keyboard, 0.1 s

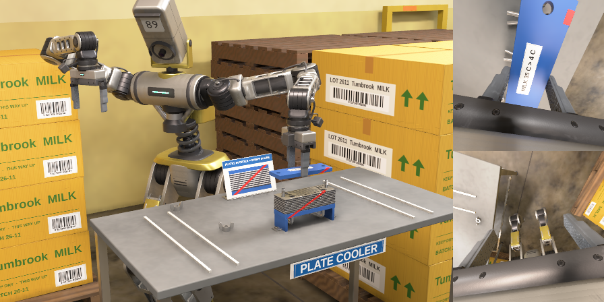R -447 330 1879, 0 100 0, -85 0 52, 110. L 200 488 1653, -1 100 -1, 46 0 -89, 58. Base. Camera 658, 0 25 97, 100 2 0

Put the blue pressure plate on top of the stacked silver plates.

L> d2 f9 w1 x19
